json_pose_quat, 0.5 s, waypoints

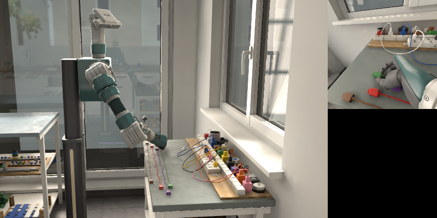R 389 121 813, 8 66 -74, 100 -8 4, 4, tips 18 33 124, 16 60 125, 7 44 68, -9 41 60, -21 40 54. Base. Camera 187 -1806 1434, 11 97 -20, 99 -11 1
{"arm": {"position": [0.389, 0.121, 0.813], "rotation": [0.230, -0.680, -0.640, -0.275], "gripper": 0.004, "thumb": [0.018, 0.033, 0.124], "index": [0.016, 0.060, 0.125], "middle": [0.007, 0.044, 0.068], "ring": [-0.009, 0.041, 0.060], "little": [-0.021, 0.040, 0.054]}, "base": [0.000, 0.000, 0.000]}

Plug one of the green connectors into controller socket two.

{"arm": {"position": [0.392, 0.115, 0.865], "rotation": [0.227, -0.680, -0.641, -0.274], "gripper": 0.000, "thumb": [0.017, 0.040, 0.122], "index": [0.017, 0.053, 0.123], "middle": [0.007, 0.045, 0.062], "ring": [-0.010, 0.042, 0.056], "little": [-0.021, 0.042, 0.051]}}
